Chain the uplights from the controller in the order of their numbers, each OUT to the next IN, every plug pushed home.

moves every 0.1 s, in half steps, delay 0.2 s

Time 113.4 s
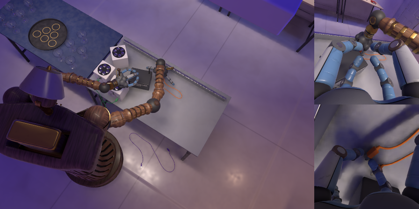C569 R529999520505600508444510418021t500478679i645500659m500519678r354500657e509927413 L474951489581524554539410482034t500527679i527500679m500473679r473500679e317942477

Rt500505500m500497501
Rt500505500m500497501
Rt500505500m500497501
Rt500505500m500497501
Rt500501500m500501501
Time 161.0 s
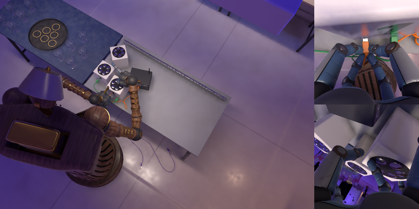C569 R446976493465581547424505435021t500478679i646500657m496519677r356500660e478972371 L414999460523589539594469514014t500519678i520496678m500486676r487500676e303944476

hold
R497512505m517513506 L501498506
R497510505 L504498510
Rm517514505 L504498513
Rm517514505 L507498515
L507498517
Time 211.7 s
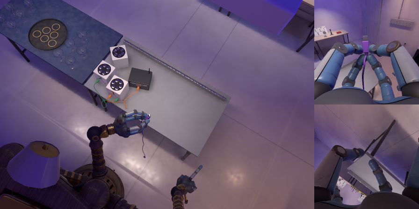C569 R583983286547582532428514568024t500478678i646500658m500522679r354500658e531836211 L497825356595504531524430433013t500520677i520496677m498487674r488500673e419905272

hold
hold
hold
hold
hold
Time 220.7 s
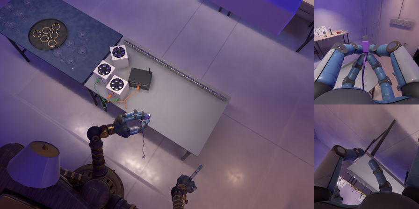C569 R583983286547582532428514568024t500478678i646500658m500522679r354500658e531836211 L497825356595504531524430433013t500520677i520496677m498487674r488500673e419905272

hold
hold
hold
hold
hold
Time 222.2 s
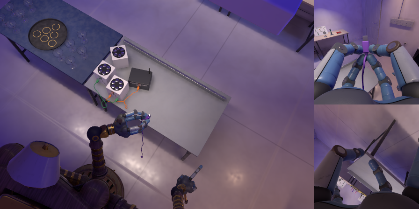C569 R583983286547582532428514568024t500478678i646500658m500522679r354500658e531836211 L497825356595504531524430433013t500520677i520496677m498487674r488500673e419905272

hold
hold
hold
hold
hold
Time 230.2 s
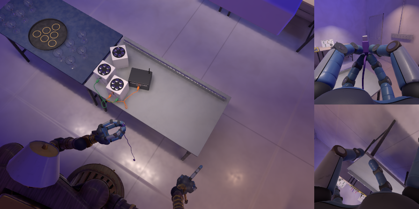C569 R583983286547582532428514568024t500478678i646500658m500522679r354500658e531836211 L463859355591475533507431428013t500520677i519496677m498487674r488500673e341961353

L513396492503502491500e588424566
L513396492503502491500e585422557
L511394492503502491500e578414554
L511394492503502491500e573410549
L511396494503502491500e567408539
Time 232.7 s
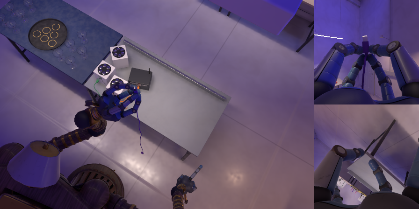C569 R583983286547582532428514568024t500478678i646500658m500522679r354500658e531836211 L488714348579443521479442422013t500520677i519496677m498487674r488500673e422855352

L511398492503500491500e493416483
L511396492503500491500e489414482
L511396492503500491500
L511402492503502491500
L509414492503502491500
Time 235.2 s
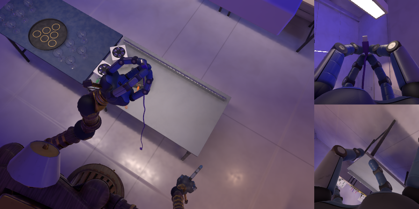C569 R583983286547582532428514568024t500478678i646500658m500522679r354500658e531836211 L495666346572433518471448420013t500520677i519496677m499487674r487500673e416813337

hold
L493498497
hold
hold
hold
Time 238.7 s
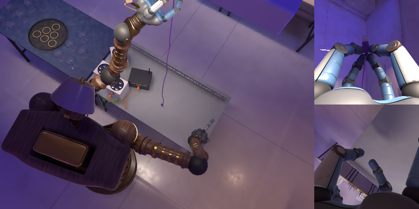C569 R614983378545582535424514563024t500478678i646500658m500522679r354500658e566836300 L523666433571433522476448418013t500520677i519496677m499487674r487500673e445813418

B519499502
B513499502
hold
hold
hold
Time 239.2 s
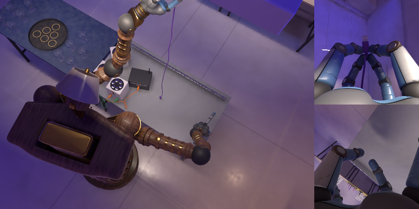C569 R617983388545582535424514563024t500478678i646500658m500522679r354500658e570836309 L526666442571433523477448418013t500520677i519496677m499487674r487500673e447813427

hold
hold
hold
hold
hold
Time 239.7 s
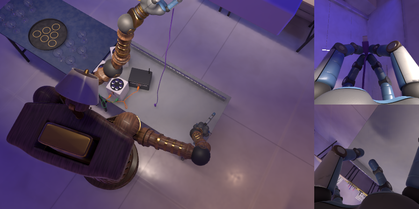C569 R617983388545582536423514563024t500478678i646500658m500522679r354500658e570836309 L525666441571433523477448418013t500520677i519496677m499487674r487500673e447813427

hold
L493498495
L493498497
R498498500
hold
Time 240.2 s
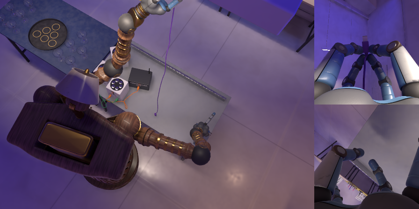C569 R617983387545582536424514563024t500478678i646500658m500522679r354500658e570836309 L525666441571433523477448418013t500520677i519496677m499487674r487500673e447813427

hold
hold
hold
hold
hold
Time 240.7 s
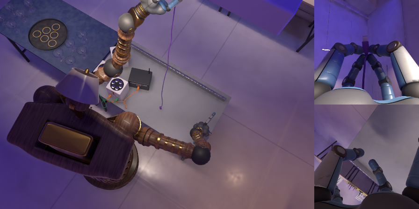C569 R617983388545582536423514563024t500478678i646500658m500522679r354500658e570836309 L525666442571433523477448418013t500520677i519496677m499487674r487500673e447813427

hold
hold
hold
hold
hold
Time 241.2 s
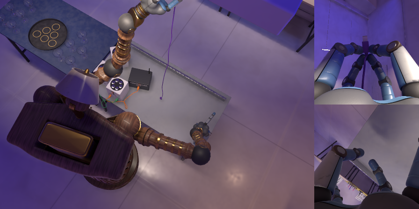C569 R617983388545582536423514563024t500478678i646500658m500522679r354500658e570836309 L525666442571433523477448418013t500520677i519496677m499487674r487500673e447813427

hold
hold
hold
hold
hold
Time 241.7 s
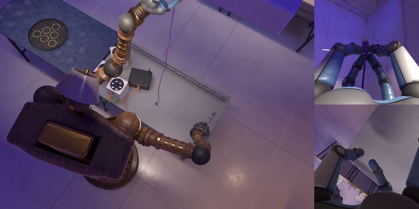C569 R617983388545582536424514563024t500478678i646500658m500522679r354500658e570836309 L525666441571433523477448418013t500520677i519496677m499487674r487500673e447813427

hold
hold
hold
hold
hold
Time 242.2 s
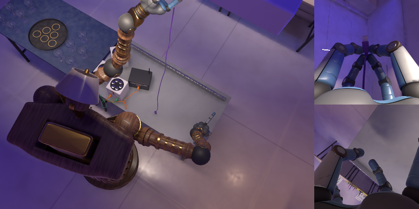C569 R617983388545582536423514563024t500478678i646500658m500522679r354500658e570836309 L525666441571433523477448418013t500520677i519496677m499487674r487500673e447813427

hold
hold
hold
hold
hold
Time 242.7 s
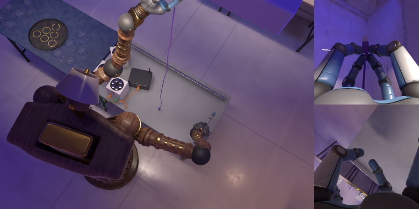C569 R617983388545582536423514563024t500478678i646500658m500522679r354500658e570836309 L525666441571433523477448418013t500520677i519496677m499487674r487500673e447813427

hold
L501514496500500502500
L507530495503498504500
L511538494503498506500
L513540494503498506500
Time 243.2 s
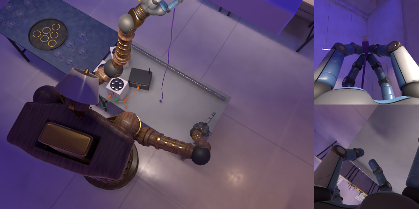C569 R617983388545582536424514563024t500478678i646500658m500522679r354500658e570836309 L527669441572434523478448417013t500520677i519496677m499487674r487500673e449816427

L518542489501498506500
L527544481501500506500e514532498
L539546469501500506500e516532487
L548548461499500504500e520532474
L556550458499500506500
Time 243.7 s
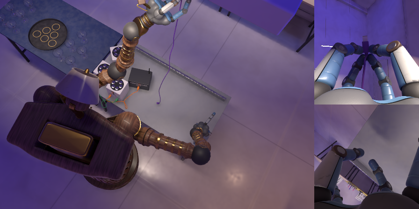C569 R617983388545582535424514563024t500478678i646500658m500522679r354500658e570836309 L535682438575438523482448417013t500520677i519496677m499487674r487500673e453825427

L557550462499500506500
L556552468497500507500
L555554475497500507500
L556556483499500506500e513526482
L559558488499500506500e510524486
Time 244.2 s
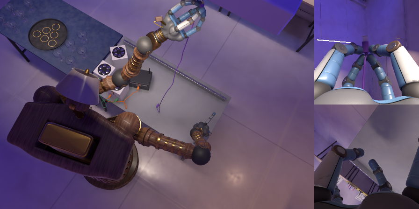C569 R617983388545582536424514563024t500478678i646500658m500522679r354500658e570836310 L553697429579443524485445418013t500520677i519496677m499487674r487500673e458834419

L559562498497500509500e508524488
L558562505497500509500e507522491
L557566515497500509500e505526495
L557570523497500509500e504524501
L553572536498500511500
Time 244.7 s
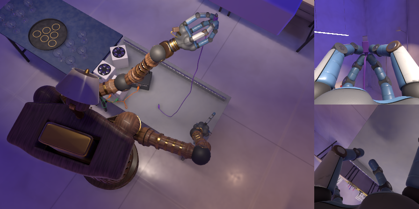C569 R617983388545582536423514563024t500478678i646500658m500522679r354500658e570836310 L570715431582450525490442419013t500520677i519496677m499487674r487500673e460841417

L545574549498500511500
L532576559498500511500
L521576565498500511500
L505574568498500512500e490536546
L492574570496500513500e485542553
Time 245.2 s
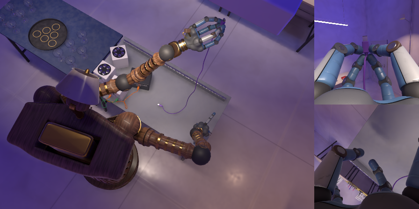C569 R617983388545582536423514563024t500478678i646500658m500522679r354500658e570836309 L583737445587459527496439421013t500520677i519496677m499487674r487500673e460851423

L479574568496500511500
L468576564498502511500
L457576556498502512500
L445574550496500513500e475562547
L436572541496500511500e473566543
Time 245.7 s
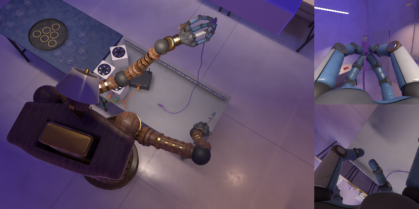C569 R617983388545582536423514563024t500478678i646500658m500522679r354500658e570836309 L577759464591469528502436423013t500520677i519496677m499487674r487500673e454868438

L431572534498500511500e470568539
L427572524498500512500
L425574515496500513500
L424572505496500513500
L423572499496500515500e467562520
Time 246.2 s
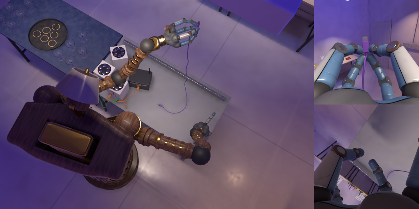C569 R617983388545582536423514563024t500478678i646500658m500522679r354500658e570836309 L558781472594480529509434425013t500520677i519496677m499487674r487500673e446888447

L420572495496500515500e465562518
L420572493496500513500e465560512
L422572493496500513500e465558510
L422572493496502515500
L420572497496502515500
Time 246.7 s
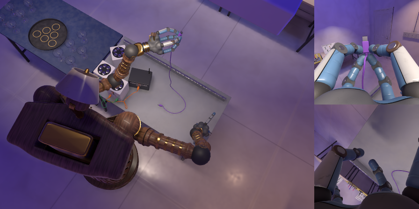C569 R617983388545582536423514563024t500478678i646500658m500522679r354500658e570836309 L537802471595491530517433427013t500520677i519496677m499487674r487500673e435906451

L421572499496500513500
L421574503496500515500
L422574505496500515500e457546509
L422572507496500515500e455544510
L422572509494500515500e456544505
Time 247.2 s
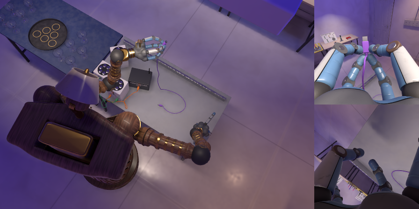C569 R617983388545582536423514563024t500478678i646500658m500522679r354500658e570836309 L516824471595504530524433429013t500520677i519496677m499487674r487500673e424922452

L427568510494500515500e458540503
L433562509496500513500e460536501
L448548507498500511500e468528501
L462534504497500509500
L480516501
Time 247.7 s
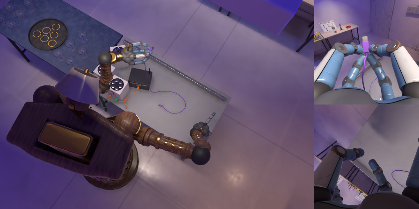C569 R617983388545582536423514563024t500478678i646500658m500522679r354500658e570836309 L497842473594515529532434432013t500520677i519496677m499487674r487500673e411934452

hold
hold
hold
hold
hold
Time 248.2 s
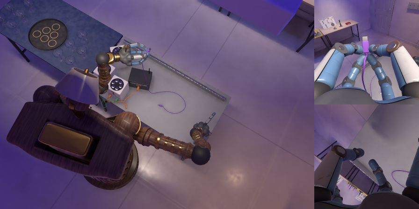C569 R617983388545582536423514563024t500478678i646500658m500522679r354500658e570836309 L495845473594517529533434432013t500520677i519496677m499487674r487500673e410935452

hold
L496496499
hold
hold
hold
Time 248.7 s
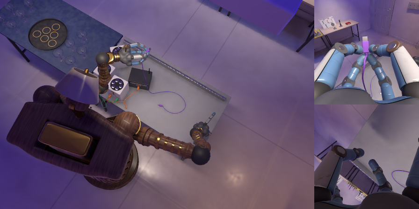C569 R617983388545582536424514563024t500478678i646500658m500522679r354500658e570836309 L495844473594517529533434432013t500520677i519496677m499487674r487500673e410934453

hold
hold
hold
hold
hold
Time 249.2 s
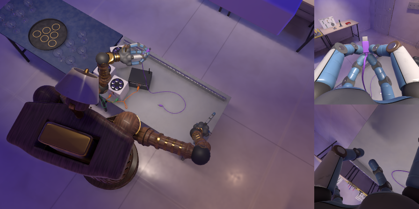C569 R617983388545582536424514563024t500478678i646500658m500522679r354500658e570836309 L495844473594517529533434432013t500520677i519496677m499487674r487500673e410934453

hold
hold
hold
hold
R487480494 L483514507500500502500
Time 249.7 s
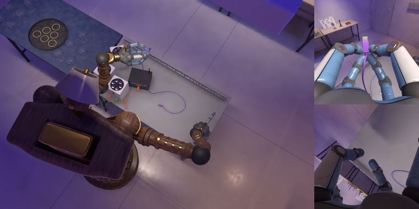C569 R617983388545582536424514563024t500478678i646500658m500522679r354500658e570836309 L495844473594517529533434432013t500520677i519496677m499487674r487500673e410934453

R473466494500498500500 L468532515499500506500
R458462515498496500500 L455544524497502509500
R446468541498492502500 L448552529498502511500
R439476561498490502500e511482541 L448554531498500511500
R439482569496488503500e511500529 L452554530498500511500
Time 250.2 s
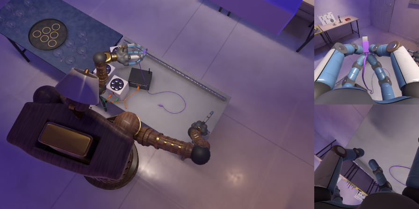C569 R608976391543583536421514560024t500478678i646500658m500522679r354500658e569829311 L487854478593523528536435433013t500520677i519496677m499487674r487500673e403940452

R437484573497488505500e512510524 L454554526498502511500
R435484572499488504500e514514526 L451552524496500511500
R435482572498488502500e516520526 L451552524496500513500
R435484574498488502500e518520534 L451552524498500511500
R435486574499488504500e518522535 L454552526498500511500
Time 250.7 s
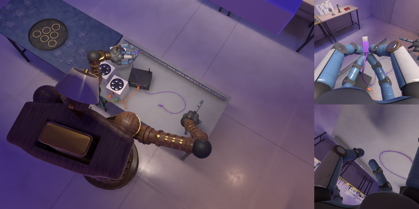C569 R591972411537585538415514551024t500478678i646500658m499522679r354500658e572831318 L474870486590533527542437435013t500520677i519496677m499487674r487500673e392947450

R436488576499488504500e519524541 L456550526498502511500
R437488573498486502500e519520552 L455548524498502511500
R436490576498486502500e520532545 L455550524498500511500
R436490576500488502500 L455550524498500511500
R435492574500488502500 L457550523498500511500
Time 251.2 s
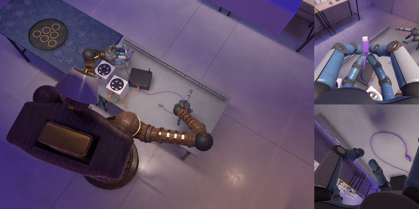C569 R572969431529587540409512539024t500478678i646500658m500522679r354500658e576837330 L462885493587541526548440436013t500520677i519496677m499487674r487500673e382954446

R435492574500486502500 L458550525498500511500
R435492574500488502500 L458550529496500511500
R435494574500488502500 L460548529496500511500
R435496574499486504500 L461548533498500511500
R435496574501486504500e499502589 L466548536498502511500
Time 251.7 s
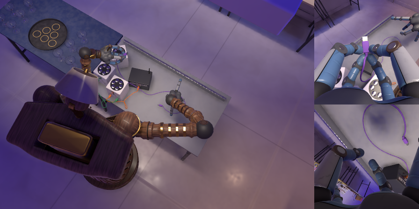C569 R554968452522587543405510529024t500478678i646500658m500522679r354500658e579842350 L451899500583550524553443437013t500520677i519496677m499487674r487500673e375958442

R435496574500488502500e495506592 L470548539498502511500
R435496574500488502500 L474548541498500511500
R435496574500488502500 L475548543498500512500
R435494574502488502500 L479546544498500512500
R435494574502486502500 L481546546498500511500
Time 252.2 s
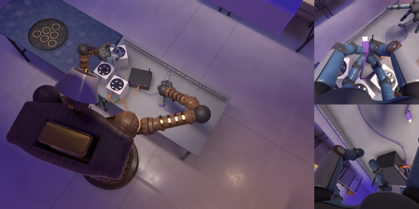C569 R536967473515588545402508517024t500478678i646500658m500522679r354500658e577844374 L443914511578559522558447438013t500520677i519496677m499487674r487500673e371959442

R439492569502486502500 L481546546498500511500
R439486569502488502500e474496577 L479546546498500511500
R439480569502488502500e470488576 L477546544498500511500
R441474571502486502500e469488570 L473548543500498510500
R439474573502486502500 L470546539500500510500
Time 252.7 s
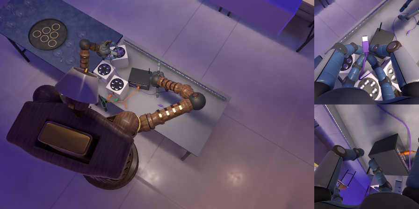C569 R518965492508588547400506505024t500478678i646500658m500522679r354500658e570844395 L437927524572567519562451439013t500520677i519496677m499487674r487500673e369958444

R435476574502488502500 L467546536498500511500
R434484576502488502500 L463548535498500511500
R432488580502488502500 L461548531498500511500
R430492581504488501500e454514575 L456548528498500511500
R430498579504488501500e449514573 L454548526500500510500
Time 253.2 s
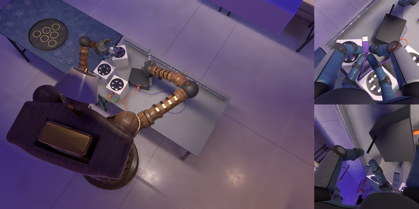C569 R500960514500587549400504493024t500478678i646500658m500522679r354500658e560844413 L428942535565574516566455440013t500520677i519496677m499487674r487500673e365957446

R432506576504488501500e447524572 L454548526499500508500
R434512576504488501500 L454548526497498509500
R437518573504486501500 L454548526498500511500
R441522569504486501500 L452550526499500508500
R440516567506488501500e445536556 L454550526499500508500
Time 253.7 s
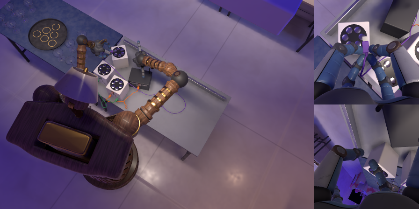C569 R481963535493586550402504481024t500478678i646500658m500522679r354500658e545850431 L415956542558580514570460440013t500520677i519496677m499487674r487500673e361958446

R440510567506488501500e445530550 L453550524499500508500
R440504567506488501500e443532548 L455548524499500508500
R441500569506488501500e439528547 L456552526499500508500
R441500571506488501500 L458552529497500509500
R443502568506490501500 L461554531498500511500
